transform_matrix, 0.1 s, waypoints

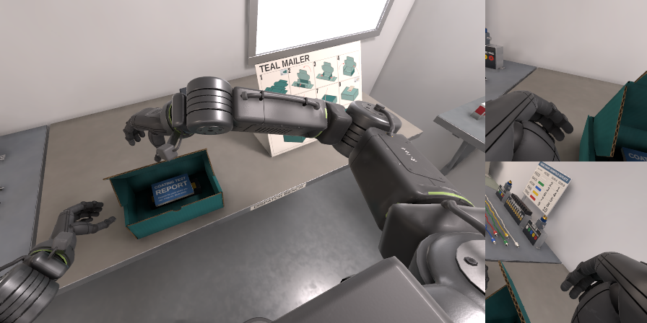R 496 18 254, 19 31 -93, 76 56 34, 48, tips 13 9 105, 18 70 105, 3 69 105, -10 70 102, -23 72 92. L 477 157 118, 42 -68 -61, -88 -47 -7, 36, tips 12 -15 104, 17 -64 105, 3 -64 105, -10 -65 102, -23 -66 92. Base. Camera 125 -31 582, 60 -27 -76, -41 -91 0
right matrix: -0.624 0.759 0.189 0.496 0.771 0.556 0.310 0.018 0.130 0.339 -0.932 0.254; gripper: 0.048; thumb: 0.013 0.009 0.105; index: 0.018 0.070 0.105; middle: 0.003 0.069 0.105; ring: -0.010 0.070 0.102; little: -0.023 0.072 0.092
left matrix: 0.236 -0.878 0.416 0.477 -0.563 -0.472 -0.678 0.157 0.792 -0.074 -0.606 0.118; gripper: 0.036; thumb: 0.012 -0.015 0.104; index: 0.017 -0.064 0.105; middle: 0.003 -0.064 0.105; ring: -0.010 -0.065 0.102; little: -0.023 -0.066 0.092
base: 0.000 0.000 0.000

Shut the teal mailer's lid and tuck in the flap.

right matrix: -0.624 0.759 0.189 0.496 0.771 0.556 0.312 0.018 0.131 0.340 -0.931 0.254; gripper: 0.049; thumb: 0.013 0.007 0.104; index: 0.018 0.069 0.105; middle: 0.003 0.070 0.105
left matrix: 0.185 -0.964 0.193 0.495 -0.658 -0.267 -0.704 0.153 0.730 0.004 -0.684 0.114; gripper: 0.044; thumb: 0.012 -0.010 0.104; index: 0.017 -0.069 0.105; middle: 0.003 -0.069 0.105; ring: -0.010 -0.069 0.102; little: -0.023 -0.071 0.092
